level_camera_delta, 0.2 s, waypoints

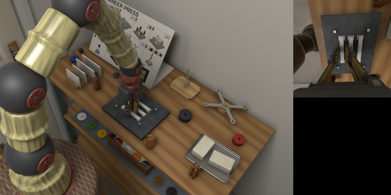R -36 1040 758, -1 100 1, 66 0 75, 21. Base. Camera 1081, 2 78 62, 100 -3 0

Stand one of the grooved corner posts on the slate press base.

R500496501499500499500 B501500500
